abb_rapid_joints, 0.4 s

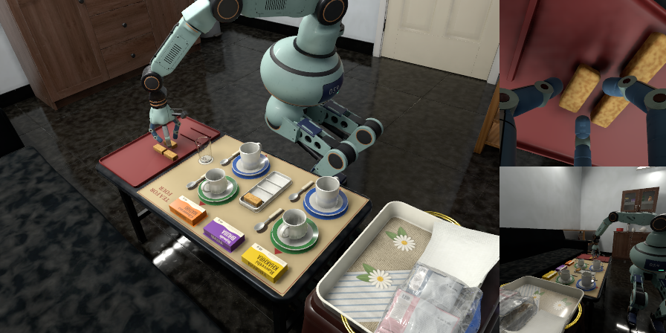R joints 117 80 63 18 45 -40, -339 -551 465, 0 -1 -100, -2 -100 1, 48, tips 0 -32 147, 27 16 146, -28 16 147. Torso joints 23. Base. Camera 741 -1175 1240, -57 55 -62, 74 67 -8
MoveAbsJ [116.9,79.7,62.9,17.9,44.8,-39.5], vmax, fine, tool0;
g_MoveTo 47.8;
Set_thumb [0.0,-32.0,146.8];
Set_index [27.5,15.8,146.3];
Set_middle [-27.7,16.0,146.5];
Set_torso [23.2];
Set_base [0.0,0.0,0.0];

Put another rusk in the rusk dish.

MoveAbsJ [116.6,81.2,61.7,18.0,44.5,-39.4], vmax, fine, tool0;
g_MoveTo 48.2;
Set_thumb [0.0,-32.2,146.8];
Set_index [27.8,15.8,146.3];
Set_middle [-28.1,16.0,146.5];
Set_base [0.1,0.0,0.0];
